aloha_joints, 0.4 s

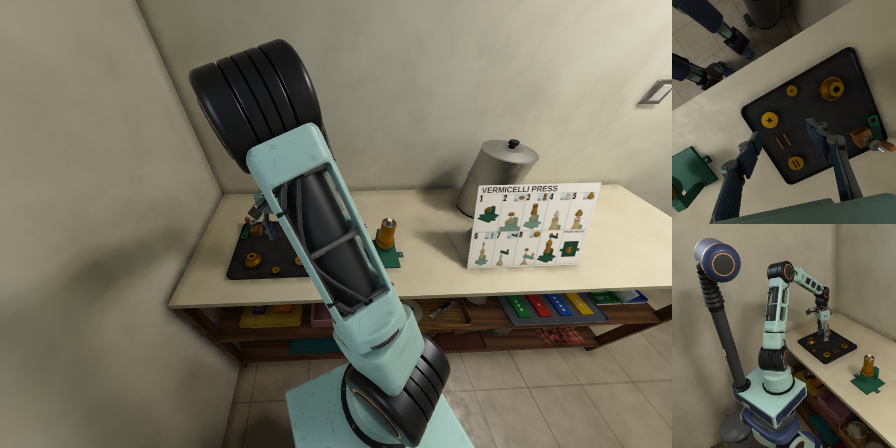R joints -27 32 -23 101 15 51 30, 520 76 947, 0 0 -100, 55 84 0, 76. Torso joints 359. Base. Head -22 45. Camera -5 104 1498, 66 -27 -71, -38 -93 0
[-0.466, 0.552, -0.405, 1.760, 0.265, 0.885, 0.524, 0.55, 0.359, 0.000, 0.000, 0.000, -0.385, 0.784]

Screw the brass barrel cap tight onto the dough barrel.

[-0.488, 0.726, -0.243, 1.577, 0.215, 0.853, 0.280, 0.55, 0.359, 0.000, 0.000, 0.000, -0.384, 0.783]
